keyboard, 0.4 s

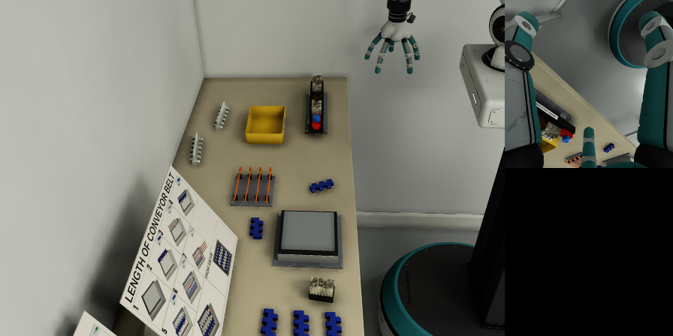R 437 865 1650, 0 100 0, -15 0 -99, 158, tips 0 -90 147, 85 -28 147, 53 73 147, -53 73 147, -85 -28 147. Base. Camera 1056, -4 62 78, 100 6 0

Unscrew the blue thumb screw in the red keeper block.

> a1 w1 B 72 -27 13.5
